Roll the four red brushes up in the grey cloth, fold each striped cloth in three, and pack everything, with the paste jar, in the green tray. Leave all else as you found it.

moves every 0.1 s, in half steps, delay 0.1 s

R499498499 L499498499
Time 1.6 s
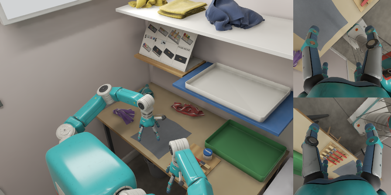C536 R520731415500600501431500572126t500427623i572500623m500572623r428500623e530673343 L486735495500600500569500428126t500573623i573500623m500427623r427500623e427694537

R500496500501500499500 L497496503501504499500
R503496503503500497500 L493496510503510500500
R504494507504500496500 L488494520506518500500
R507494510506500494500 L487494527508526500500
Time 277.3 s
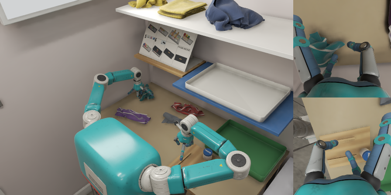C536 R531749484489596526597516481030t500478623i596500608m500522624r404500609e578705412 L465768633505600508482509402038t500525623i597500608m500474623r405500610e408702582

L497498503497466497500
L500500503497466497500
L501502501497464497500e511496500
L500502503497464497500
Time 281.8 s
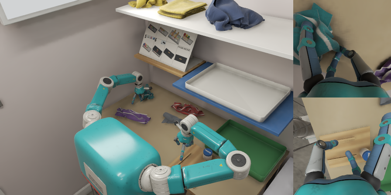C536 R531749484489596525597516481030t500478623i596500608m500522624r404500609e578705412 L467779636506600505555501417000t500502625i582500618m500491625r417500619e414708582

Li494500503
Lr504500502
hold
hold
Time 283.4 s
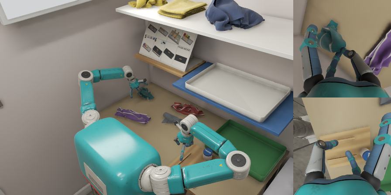C536 R532749484489596525597516481030t500478623i596500608m500522624r404500609e578705412 L465748623529591528556507418000t500502625i576500622m500491625r425500622e383689575

L496464482509500492500
L499474487506500494500
L499486493
hold
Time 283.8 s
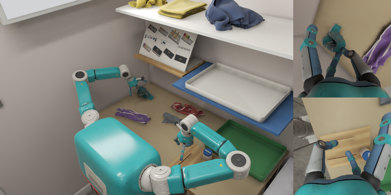C536 R531749484489596525597516481030t500478623i596500608m500522624r404500609e578705412 L465742620534588533557508418000t500502625i576500622m500491625r425500622e379688574

L497496500
hold
hold
hold
R499496499503498500500t500495500m500505500 L497480491501500496500
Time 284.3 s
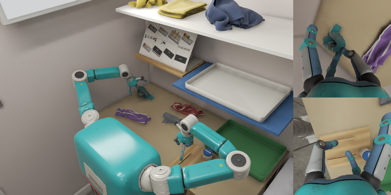C536 R531749484489596525597516481030t500478623i596500608m500522624r404500609e578705412 L465741620534588532557508418000t500502625i576500622m500491625r425500622e379688573

R497494500507494502500 L496462484503500494500
R496492499513492502500 L493444476503500492500
R494490500516490502500 L491432470502500490500
R494490500516490502500 L489426469502500490500
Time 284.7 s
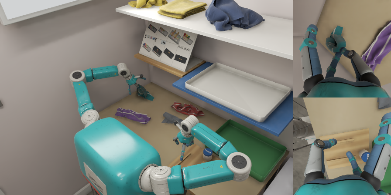C536 R531748485487594531598518487039t500473624i596500608m500526624r404500609e579706408 L464733616539586534557507418000t500502625i576500622m500491625r425500622e374687571

R494490500516490502500 L489428469503500492500
R494492500516488502500 L492428469504500490500
R496492499516488502500 L492426469503498489500
R494490500516490502500 L492426472502498490500
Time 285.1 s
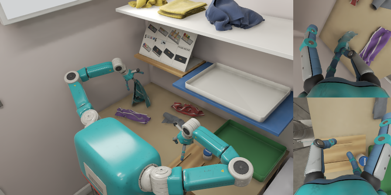C536 R530747485482590541598520498040t500473623i596500608m500527624r404500609e579708403 L462717610545582536558504419000t500502625i576500622m500491625r425500622e369686568

R496490501514490503500 L492426472502500490500
R496490501515490505500 L495426474499500490500
R496490499517490503500 L498424477497500491500
R496492499516488502500 L499422479497500491500
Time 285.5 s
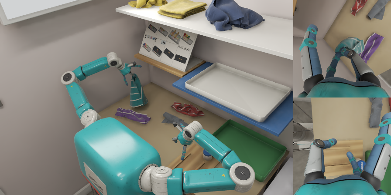C536 R529745486477584549597522508040t500473623i596500608m500527624r404500609e579710397 L461701604551578536559500419000t500502625i576500622m500491625r425500622e368684566

R496492501516488502500 L499424482495500491500
R494492500516490502500e496502476 L500424483493500490500e513478496
R494490500516490502500 L502422482495500491500
R494490500517490503500 L502420479495500491500
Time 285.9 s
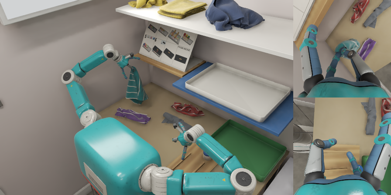C536 R528744486471577557596522519040t500473623i596500608m500527624r404500609e578711393 L461684600556576533558493419000t500502625i576500622m500491625r425500622e371679565

R496490501517490503500 L505426476492500491500
R497492500516488502500 L508436465490500493500
R497492500516488502500 L512446449490500493500
R496490501516490502500 L518460438489502494500
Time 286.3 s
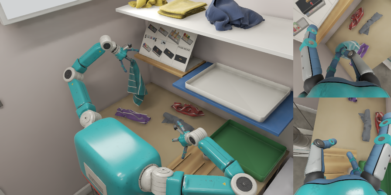C536 R527742486465570563593521529040t500473623i596500608m500527624r404500609e578713388 L463670593560575529558484420000t500502625i576500622m500491625r425500622e376675565

R494490500516490502500 L521474433487502496500
R494490500517490503500 L524482430486502497500
R496492501517490503500 L524482427486504497500e513480493
R496492501514488503500 L524484427487504496500
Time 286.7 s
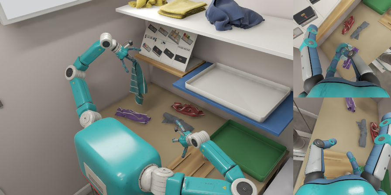C536 R526740487459561568590518539040t500473623i596500608m500527624r404500609e577716384 L468664578563575520555474421000t500502624i576500622m500491625r425500622e379671565

R496490501516488502500 L523484428487502496500
R496492501516490502500 L524486430487502498500
R497492500516490502500 L525486428487504498500
R496492499516490502500 L525488428486504497500
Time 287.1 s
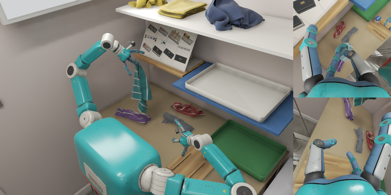C536 R525739487452552570586515548040t500473623i596500608m500527624r404500609e576720382 L474662562565575512553466423000t500501624i576500622m500491625r425500622e384667564

R494490500517490503500 L527490430487504496500
R496490501517488503500 L530494430487504496500e520482492
R496492501516488502500 L531496428487504496500e521480491
R496492501516490502500 L530496430487504496500e523482492
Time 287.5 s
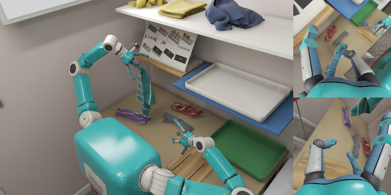C536 R524737488445542572582510557040t500473623i596500608m500527624r404500609e575725381 L481660546568574502550457425000t500501624i576500622m500491625r425500622e389663562

R494490500516490502500 L531498431487504496500
R494490500516490502500 L532498430487504496500
R496492501514490503500 L531498431489504497500
R496492501514490503500 L527498438489504497500
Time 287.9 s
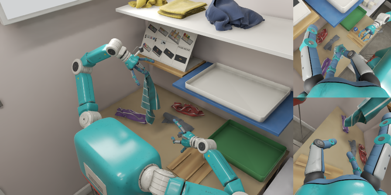C536 R523735488439533572577504564040t500473623i596500608m500527624r404500609e574733381 L488660531570571494546448428000t500501624i576500622m500491625r425500622e395659561

R496492501513492502500 L524496447490504496500
R497494500510494502500 L516496459493502496500
R497496500506496500500 L510498470496502499500
R497496500503498500500 L505498485
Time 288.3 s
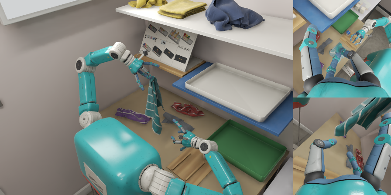C536 R523734488434526570573500568040t500473623i596500608m500527624r404500609e573738382 L493660520571569488544443431000t500500624i576500622m500491625r425500622e400657559

hold
hold
R499498499
hold
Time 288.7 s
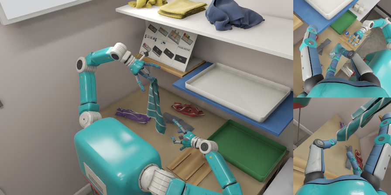C536 R523734488434526570573499569040t500473623i596500608m500527624r404500609e573738382 L494660519571569487543442431000t500501624i576500622m500491625r425500622e400657559

hold
hold
hold
hold
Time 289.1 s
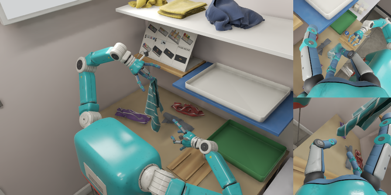C536 R523734488434526570573499569040t500473623i596500608m500527624r404500609e573738382 L494660519571569487543442431000t500501624i576500622m500491625r425500622e400657559

hold
hold
hold
hold
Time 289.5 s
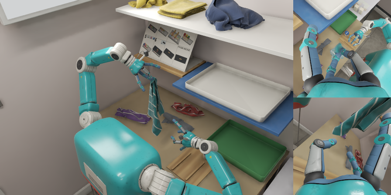C536 R523734488434526570573499569040t500473623i596500608m500527624r404500609e573738382 L494660519571569487543442431000t500501624i576500622m500491625r425500622e400657559

hold
hold
hold
hold
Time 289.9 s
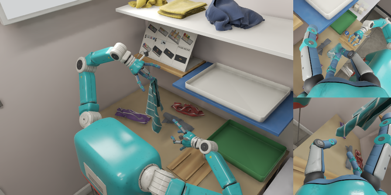C536 R523734488434526570573499569040t500473623i596500608m500527624r404500609e573738382 L494660519571569487543442431000t500501624i576500622m500491625r425500622e400657559

hold
hold
hold
hold
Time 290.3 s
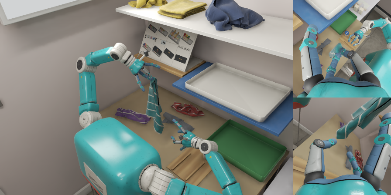C536 R523734488434526570573499569040t500473623i596500608m500527624r404500609e573738382 L494660519571569487543442431000t500501624i576500622m500491625r425500622e400657559

hold
hold
hold
hold
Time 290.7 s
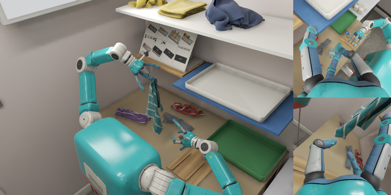C536 R523734488434526570573499569040t500473623i596500608m500527624r404500609e573738382 L494660519571569487543442431000t500501624i576500622m500491625r425500622e400657559

hold
hold
hold
hold
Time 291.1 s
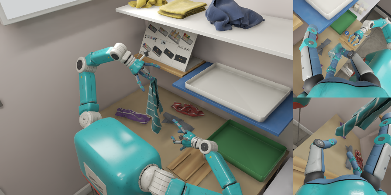C536 R523734488434526570573499569040t500473623i596500608m500527624r404500609e573738382 L494660519571569487543442431000t500501624i576500622m500491625r425500622e400657559

hold
hold
hold
hold
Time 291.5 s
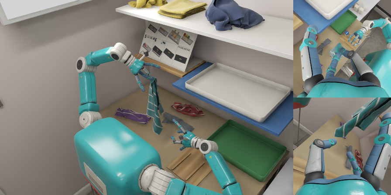C536 R523734488434526570573499569040t500473623i596500608m500527624r404500609e573738382 L494660519571569487543442431000t500501624i576500622m500491625r425500622e400657559

hold
hold
hold
hold
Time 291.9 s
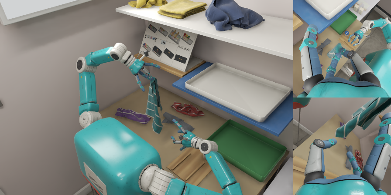C536 R523734488434526570573499569040t500473623i596500608m500527624r404500609e573738382 L494660519571569487543442431000t500501624i576500622m500491625r425500622e400657559

hold
hold
hold
hold
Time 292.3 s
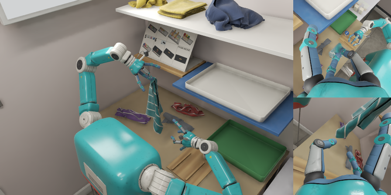C536 R523734488434526570573499569040t500473623i596500608m500527624r404500609e573738382 L494660519571569487543442431000t500501624i576500622m500491625r425500622e400657559

hold
R494494506504504501500t500505500m500495500
R488490514507508504500t500506498i499500501m500492497r501500501
R483486522513514507500t500504500i501500500m500496500r499500500
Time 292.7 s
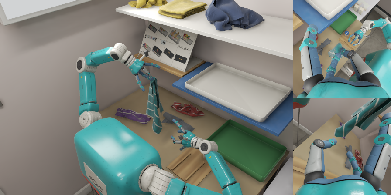C536 R522734489435524572574499567036t500475623i596500608m500525624r404500609e573738383 L494660519571569487543442431000t500501624i576500622m500491625r425500622e400657559

R480484528514518509500t500505498i499500501m500493497r501500500
R480482531515520510500t500509496i496500503m500487494r503500503e512468516
R478482529515518510500t500500501i500500501m500501501r499500499e517450520
R480486522513514507500e511476523
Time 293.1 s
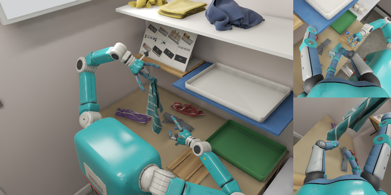C536 R518730496444511582583498556017t500483620i594500610m500514619r407500611e576732387 L494660519571569487543442431000t500501624i576500622m500491625r425500622e400657559

R483488514510510504500i503500498r497500497e500524520
R486488514510508504500e488568522
R488488517508510506500t500499500r498500498
R485486522513516507500m500501500r498500498
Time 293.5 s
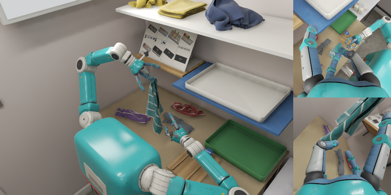C536 R514728500450502586586497550028t500479624i597500608m500521623r406500611e574744392 L494660519571569487543442431000t500501624i576500622m500491625r425500622e400657559

R484482527515520507500
R484482527514518509500
R484484524513516507500
R487488518511512506500
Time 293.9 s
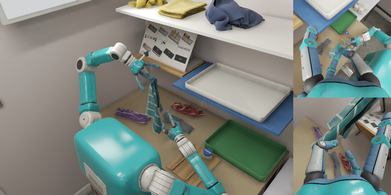C536 R511725506461491592592499539030t500479623i597500608m500522623r406500611e561768404 L494660519571569487543442431000t500501624i576500622m500491625r425500622e400657559

R491490511507508504500r498500498
R501500501500500500500
R501498499
R500498497500500500500r498500498
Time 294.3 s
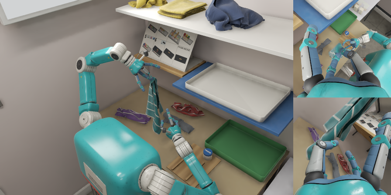C536 R511724507464489593593498536030t500478623i597500608m500522623r407500611e560769404 L494661519571569487543442431000t500501624i576500622m500491625r425500622e400657559

hold
hold
R501498499r498500498e504494499
Re511486497
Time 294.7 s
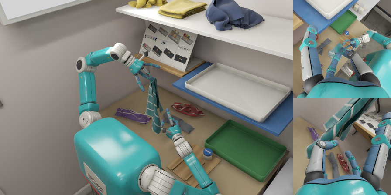C536 R511724507464489593593498536030t500478623i597500608m500522623r408500612e560769404 L494661520571569487543442431000t500501624i576500622m500491625r425500622e400657559

Rr498500498e517480495
Rr498500498e514480495
hold
R499498499
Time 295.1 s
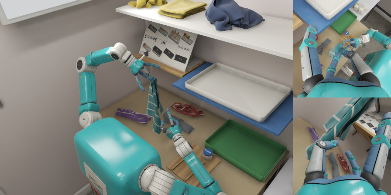C536 R511724507464489593593498536030t500478623i597500608m500522623r410500614e563765403 L494660519571569487543442431000t500501624i576500622m500491625r425500622e400657559

Rr496500497
hold
hold
Rr497500497
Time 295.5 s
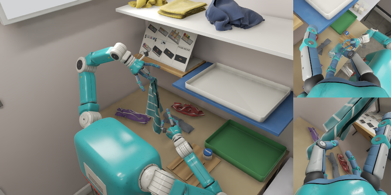C536 R511724507464489593593498536030t500478623i597500608m500522623r407500611e563765403 L494660519571569487543442431000t500501624i576500622m500491625r425500622e400657559

Rr497500497
Rr497500497
hold
R500498500500498500500t500502499m500498499
R500498503500492500500t500507497i499500501m500491496r498500498
R504498507500488500500t500501499m500498499r497500497
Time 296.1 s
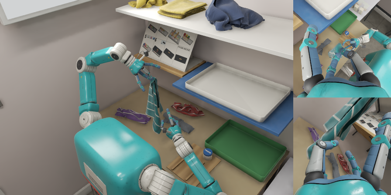C536 R511724507463489592593498538028t500480623i597500608m500521623r407500611e565763403 L494660519571569487543442431000t500501624i576500622m500491625r425500622e400657559

R507498510500482500500t500506498i498500501m500491497r498500498
R508496511500476500500t500510496i496500503m500485493r501500500
R510496513499474501500t500514493i495500504m500481489r503500502
R510496513497476500500t500495503i503500498m500507504r497500497
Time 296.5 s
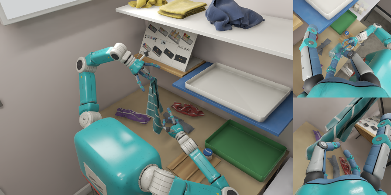C536 R512724509449489585586498551006t500489619i593500611m500508618r410500614e575742402 L494660519571569487543442431000t500501624i576500622m500491625r425500622e400657559

R511496514499478501500r495500496
R511496514500478500500
R507498516500476500500
R501498516500474500500t500499500r497500497
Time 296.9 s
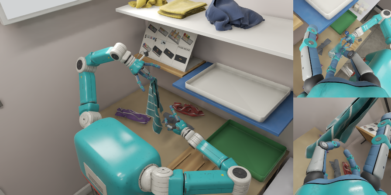C536 R515723512435489576576499565021t500482623i596500609m500517623r408500612e579714409 L494660519571569487543442431000t500501624i576500622m500491625r425500622e400657559

R495500518501474501500r497500497
R494500520501476501500m500501500r497500497
R491500520501476501500r498500498
R491498520501476501500
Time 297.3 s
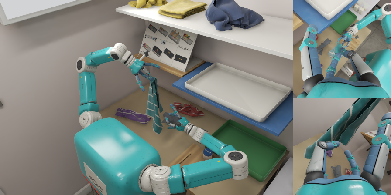C536 R514724516422488562562499578023t500482623i596500609m500518623r408500612e577708419 L494660519571569487543442431000t500501624i576500622m500491625r425500622e400657559

R493498518501480501500r496500496
R495498515501484501500
R496500510500486500500
R497498506500490500500
